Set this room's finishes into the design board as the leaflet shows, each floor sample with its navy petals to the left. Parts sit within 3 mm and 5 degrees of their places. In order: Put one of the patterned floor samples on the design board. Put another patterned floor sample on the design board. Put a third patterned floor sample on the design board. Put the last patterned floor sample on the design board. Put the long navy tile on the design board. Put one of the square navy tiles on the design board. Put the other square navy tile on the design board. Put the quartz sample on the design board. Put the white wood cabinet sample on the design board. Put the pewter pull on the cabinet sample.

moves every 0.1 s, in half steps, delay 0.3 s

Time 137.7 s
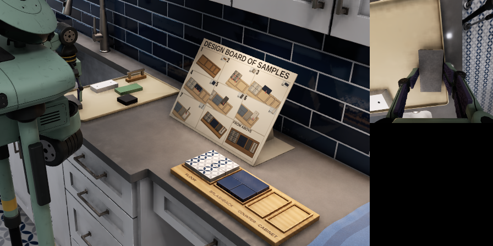C527 R401685650500600500414500449055e338647590

hold
hold
R500500500500500500490
hold
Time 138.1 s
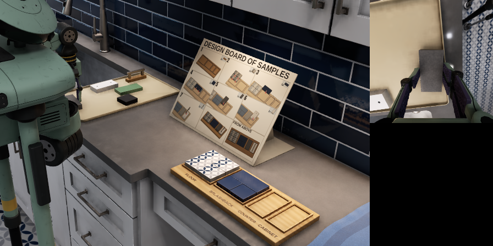C527 R401685650500600500414500449049e338647590

hold
hold
hold
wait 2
R500482500
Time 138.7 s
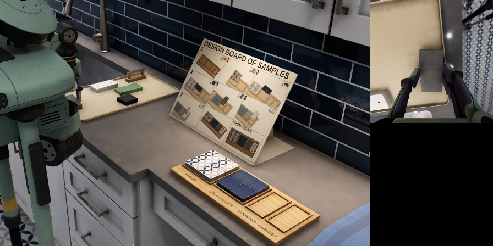C527 R401685650500600500414500449049e338647590

R503462497
R514440487
R529430473
R556438449500504500500
R580456425500510500500e519474512
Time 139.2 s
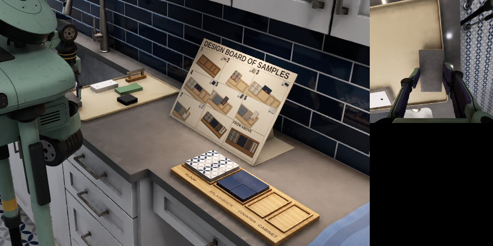C527 R401681650500600500414500449049e339645590

R590476415500516500500e520492528
R592488415498520498500
R595496412498524498500e535494548
R597498409498526498500e545494556
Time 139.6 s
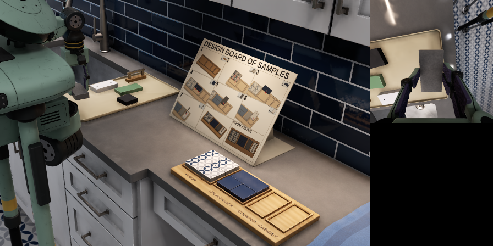C527 R413669639499600501412500452049e343638591

R595500410498526498500e556492561
R595500410498526498500e571494571
R595500412498526498500e589496579
R597500411500528498500e608496581
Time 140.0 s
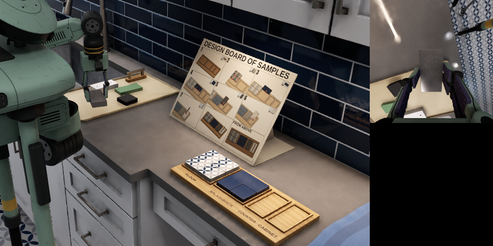C527 R433667620500600501405500467049e350636600

R595500412500528498500e620492572
R593500412498526498500e632490561
R595500410498526498500e633472539
R597500409498528498500e641472527
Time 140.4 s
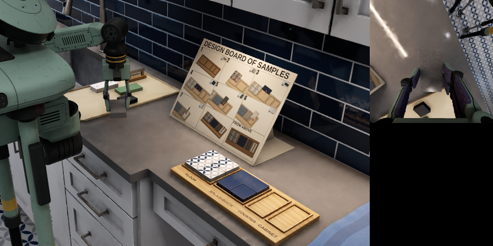C527 R453667601499600501401500487049e369634616

R597498409500528498500e651482518
R597500409500528498500e665502513
R595500412500526498500e666510501
R595500412498526498500e658512484
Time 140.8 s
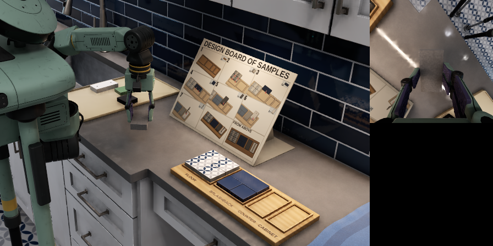C527 R473667582499600501400499507049e398629625

R599500409498528498500e648502464
R597500409500528498500e641510453
R597498409500526498500e639518443
R597500409500526498500
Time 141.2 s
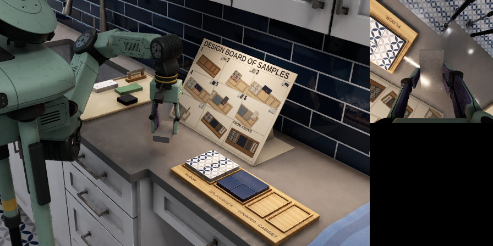C527 R494667563499600500404499526049e433629625

R597502411500526498500
R597500411499528496500
R597500411499528496500
R595502412500526498500
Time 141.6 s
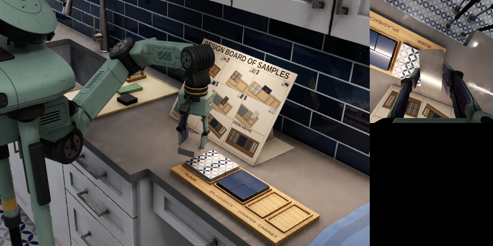C527 R514667544499600501411498545049e462630612

R595504412500526498500
R597506411499526496500
R588512417499524496500
R580520425500522498500
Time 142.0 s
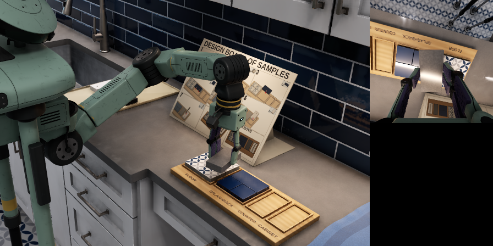C527 R535667525499600501421499562049e482631592

R565530441500514498500
R548536459499508496500
R530534477
R514526491502502498500
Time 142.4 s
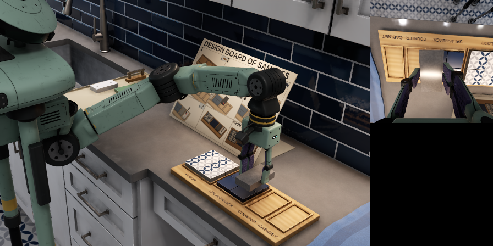C527 R553670507499600500434499575049e494635569

R505516497
hold
hold
hold
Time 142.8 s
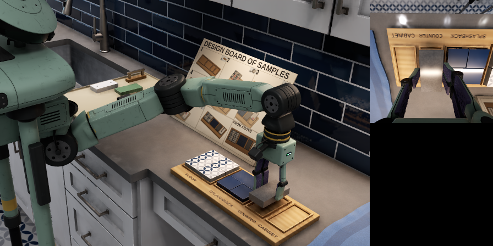C527 R560677501500600500437500577049e497639561

hold
R500500500
R500502500
R500504500
R500506500
R500508500
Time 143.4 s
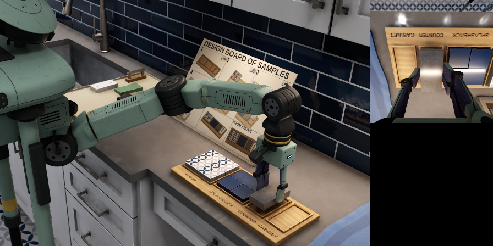C527 R560678501500600501437500578049e498640561

R500508500
R500508500
R500508500
R500510500
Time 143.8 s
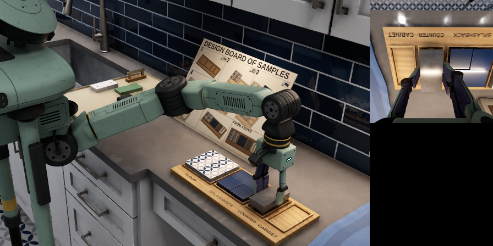C527 R560680501500600501437499578049e498640561

R500510500
R500508502
hold
hold
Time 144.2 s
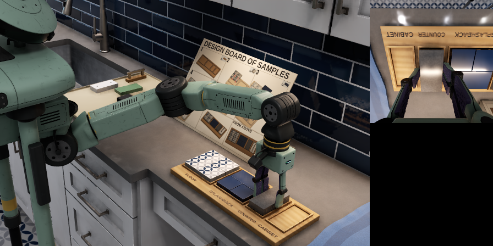C527 R560681500501600501437500578049e498641562

R500502502500500500510
R500502502500500500505
hold
hold
R500500498
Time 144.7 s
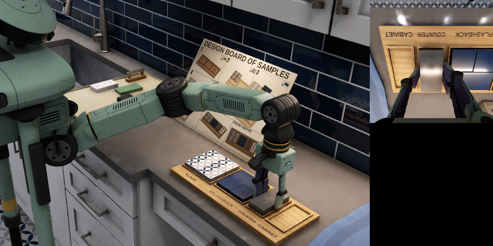C527 R560682500500600501437500578050e498642562

hold
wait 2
R500482500
R497464505
R484448522
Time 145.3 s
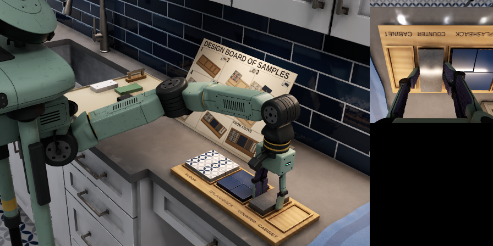C527 R560682501500600501437500578054e498642562

R469444544500498500509
R450454572500492500500
R436470592500482500500
R428484602500468502500
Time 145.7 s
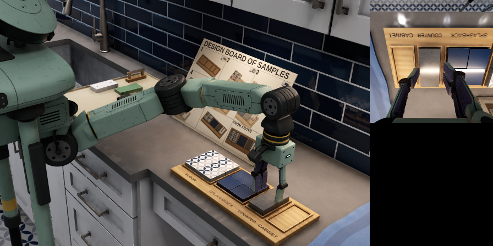C527 R559676502500600500437500578054e497639563

R426492604500458502500
R425496606498450502500
R426498604498446502500
R426500604500444502500
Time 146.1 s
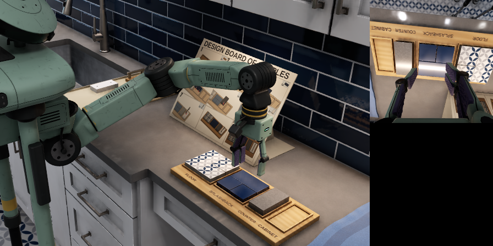C527 R546669520501600501427500569063e488634584

R424502604500444502500
R425502606500444502500e395486572
R425500606499442504500
R426498604498442502500
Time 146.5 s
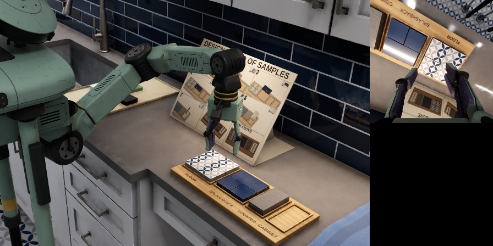C527 R530668543501600500407501536063e470631606

R426500604500444502500
R425502606500444502500
R426500604500444502500
R425500606500442502500
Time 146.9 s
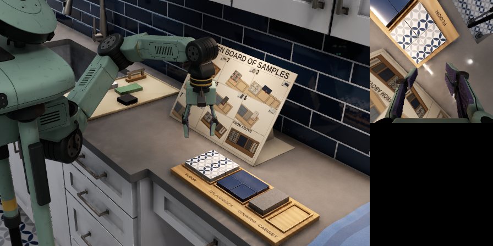C527 R515668565501600500400501495063e446629621

R425500606500444502500
R425500606500444502500
R426500604500444502500e394504492
R427500606500444502500e399502485
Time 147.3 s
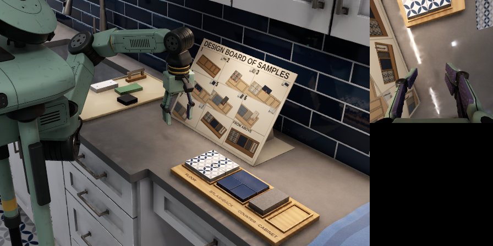C527 R498668588501600500411501454063e421630628

R425500606500444500500
R426500604500444500500
R425500606500442502500
R426500604500444502500
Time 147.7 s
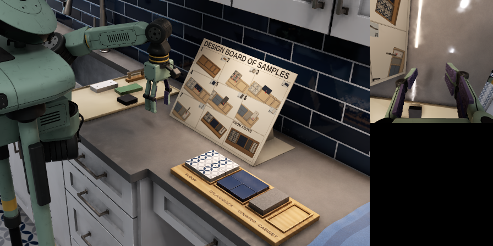C527 R482668611500600500437500422063e397632627

R428500602502446502500
R427500606502444502500e456514485
R427500606502444500500e467514491
R427502606500444500500
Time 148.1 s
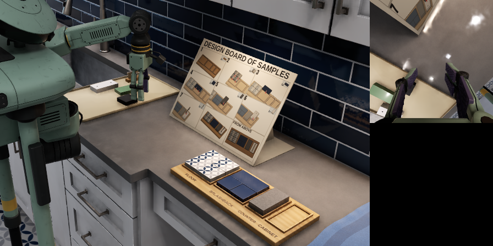C527 R466668633500600499475499403063e381634623

R426500604502444502500
R428500604502446502500
R428502604502446502500
R431506599502450500500
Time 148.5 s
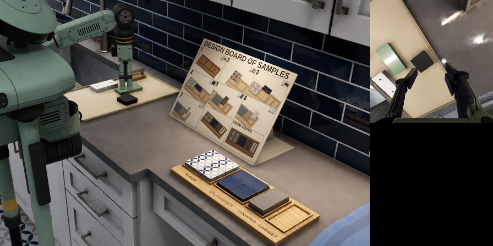C527 R450668656501600499517499401063e373636620

R440508589502456500500
R454512571502470502500
R465516555502482502500
R479520535
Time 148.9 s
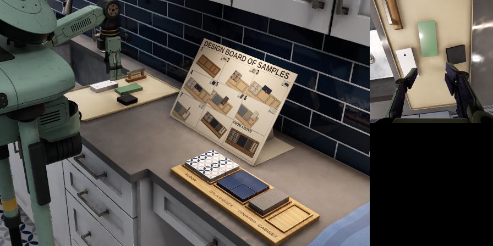C527 R434669678501600499554499416063e372637619

R490520521
R498512509
hold
hold
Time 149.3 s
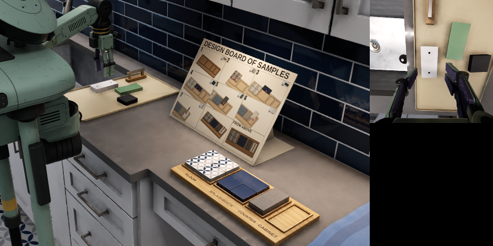C527 R426672690500600499567499426063e374638621

hold
R500500500
hold
hold
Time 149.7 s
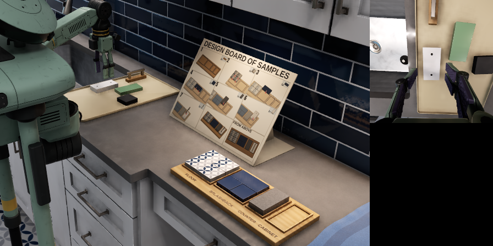C527 R425673691500600500567500425063e374639622

R502512500
R502526502500502500500
R500536502
R500538500
R500534498
R500528500500500500493
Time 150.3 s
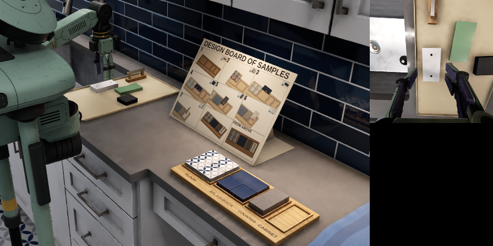C527 R426676691500600500566500425063e373640622

R500520500
R500512500
R500506500
hold
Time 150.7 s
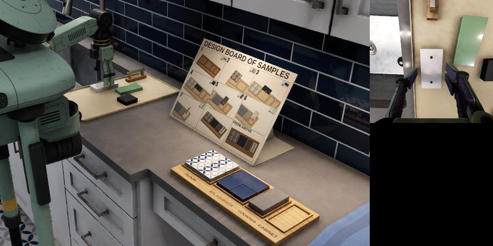C527 R425683691500600500566500425063e371644622

R500500500500500500486
hold
hold
hold
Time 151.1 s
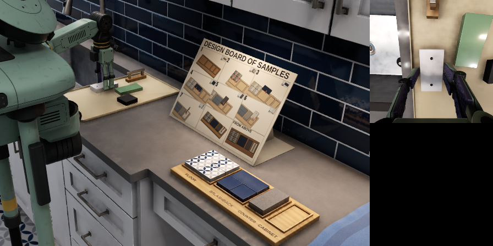C527 R425685691500600500566500425056e371645622

hold
hold
R500500500500500500490
hold
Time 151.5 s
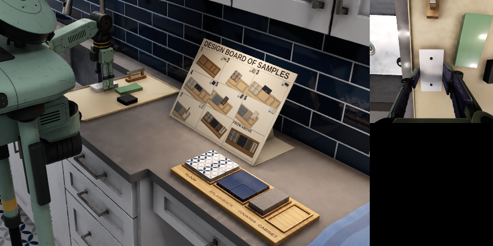C527 R425685691500600500566500425049e371645622

hold
hold
hold
R500482500
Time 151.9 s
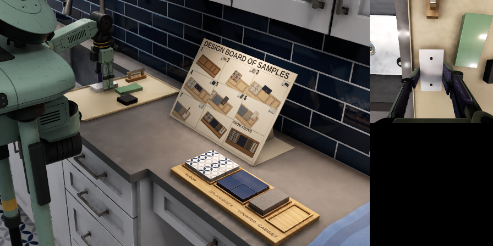C527 R425685691500600500566500425049e371645622

R503462497
R513440483
R525430466
R545438435
R562460411e495480487
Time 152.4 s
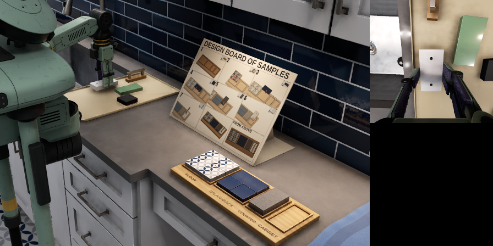C527 R426681691500600500566500425049e372643622

R572478398e496490493
R575488394e502500502
R577496393e507500505
R579500393e516498509
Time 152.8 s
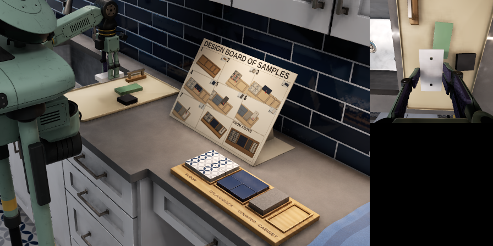C527 R435669678500600501566501425049e372636619

R577500393e525498513
R577500391e531492512
R577500393498502498500e540490516
R577500393e551490518
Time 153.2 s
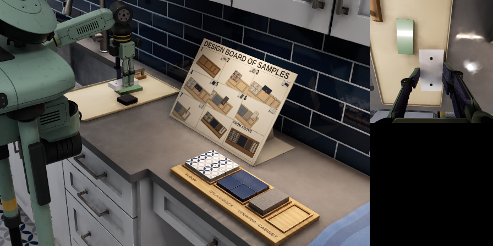C527 R451667655500600501566501425049e374635620

R579502393e558482514
R577502393e565472508
R577500393e578488520
R577500391e591496521
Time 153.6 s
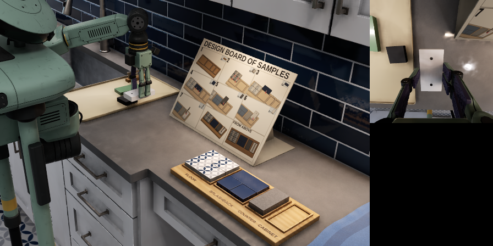C527 R468667632500600501565501424049e382633623

R579502391e605504520
R579500391e609498511
R579500393500502498500e618504507
R577500393e620500494
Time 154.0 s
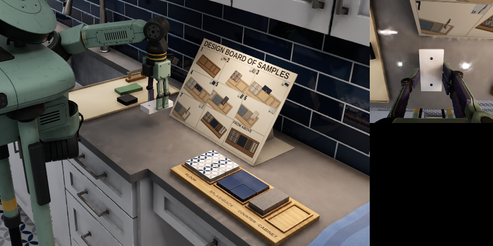C527 R484668609500600501565501424049e399629626

R577500393e626508487
R579500391e627504472
R579500393e623502461
R575500394498502498500e619510454
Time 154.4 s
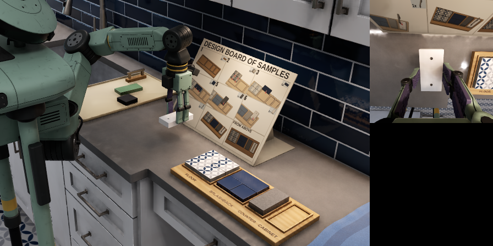C527 R501668586500600501565501424049e424629627

R577500391e614504442
R579502393e601492429
R577500393e604510424
R576500396e601522419
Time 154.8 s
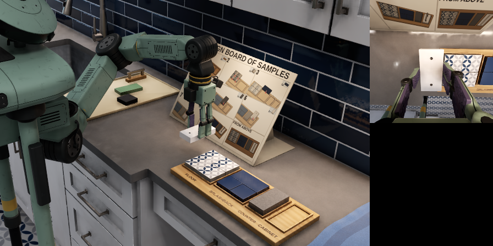C527 R517667562499600500564501423049e451630618

R577502395e590512407
R579500393
R577500395
R577500395
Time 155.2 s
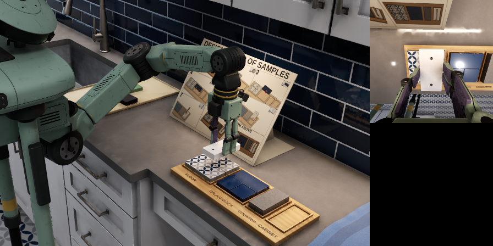C527 R534668539499600500564501423049e474631602

R579502393500502498500
R577506393
R573512402
R568520409
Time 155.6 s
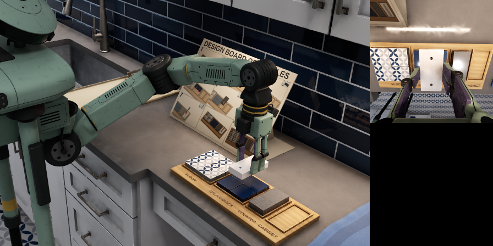C527 R550668516499600500564501423049e490632577

R554530429
R540534450
R525534474
R512528489
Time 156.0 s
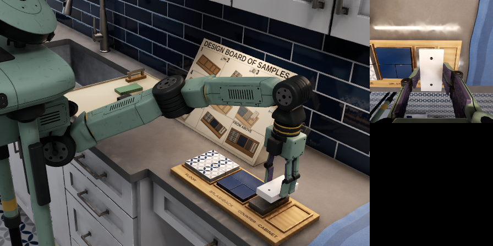C527 R565670495498600500563501423049e497637545

R506516501
hold
R502500502
hold
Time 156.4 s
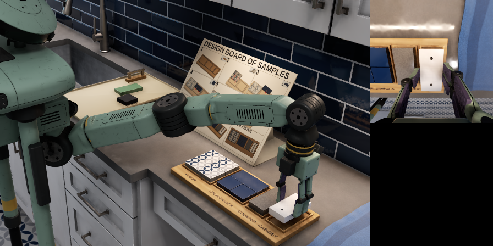C527 R571677487499600500563501422049e498642533

hold
hold
R500500500
R498502498502500498500
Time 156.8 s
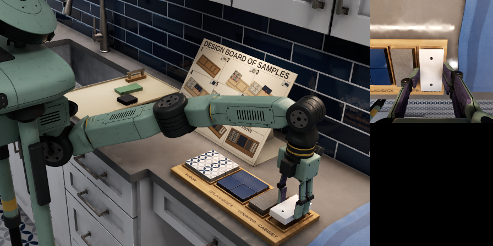C527 R571678487500600500563500423049e498642533

R497506497
R500508498
R500510498
R500510500
R500510500
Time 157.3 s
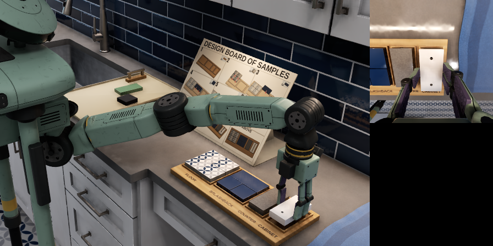C527 R571678487501600501563500423049e498642534

R500510500
R500510500
R500510502
R500508500
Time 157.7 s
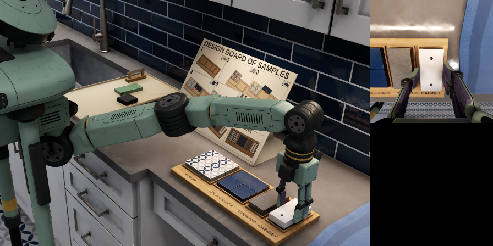C527 R571680487501600501563500423049e499643535

R500504500
hold
hold
R500500500500500500500
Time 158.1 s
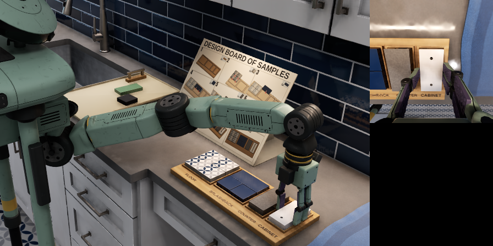C527 R571682487500600500563500423049e499643537

hold
hold
hold
R500500500500500500510
R500500500500500500506
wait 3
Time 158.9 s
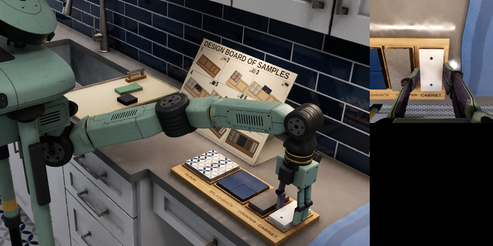C527 R571682487500600500564500423049e499643536

hold
R500486500
R498468502
R488452521502500498500
R475444546502500498478
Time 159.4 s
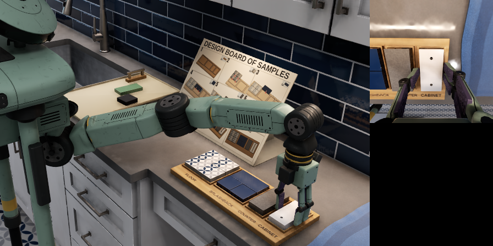C527 R571682487500600500563500423055e499643537

R461452576
R447468597
R439482607
R436490610500500500500
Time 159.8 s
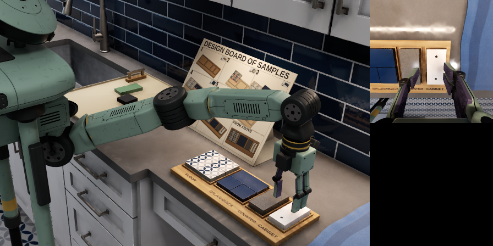C527 R568673491502600501563500423055e498638542

R436496608502500500500
R434500609
R433502607502500502500
R430500609
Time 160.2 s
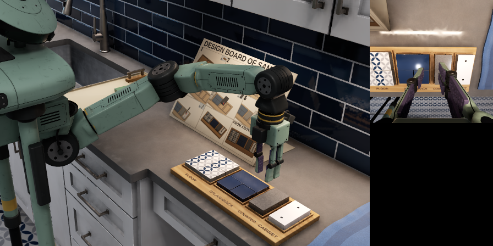C527 R556668513503600501563499423033e491632572

R429500607502500502500
R429500607502500500500e421508591
R430500609
R431500607502500502500
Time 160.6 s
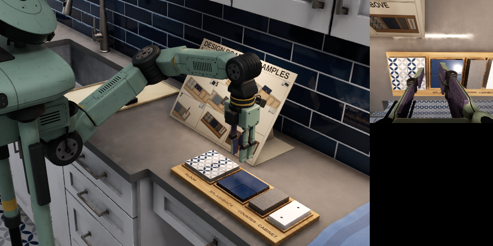C527 R542668536504600503563499423033e477629596

R431500605502500502500
R429500606502500500500
R429502607502500500500e404528558
R433500605502500500500e408532549
